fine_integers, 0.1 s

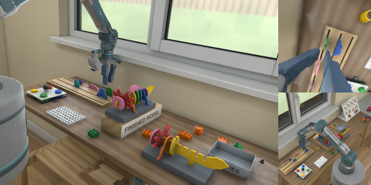R 649 128 93, 0 0 -100, -99 -13 0, 16. Base. Camera -80 -763 481, 70 62 -35, 69 -72 10
64888,12767,9318,-23547,20731,-10,1600,0,0,0

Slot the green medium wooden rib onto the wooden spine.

64918,12572,9275,-23550,20741,-8,1600,25,2,-1
